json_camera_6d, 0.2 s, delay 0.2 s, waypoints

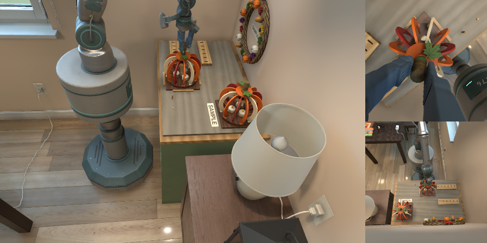R -3 -380 1220, -6 63 78, -81 42 -40, 25. Base. Camera 1755, 6 -63 -77
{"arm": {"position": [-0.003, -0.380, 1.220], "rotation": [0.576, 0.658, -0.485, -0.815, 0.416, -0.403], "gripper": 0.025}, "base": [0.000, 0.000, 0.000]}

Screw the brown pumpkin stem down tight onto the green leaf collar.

{"arm": {"position": [-0.003, -0.378, 1.223], "rotation": [0.575, 0.666, -0.475, -0.814, 0.411, -0.409], "gripper": 0.000}, "base": [0.001, 0.000, 0.000]}
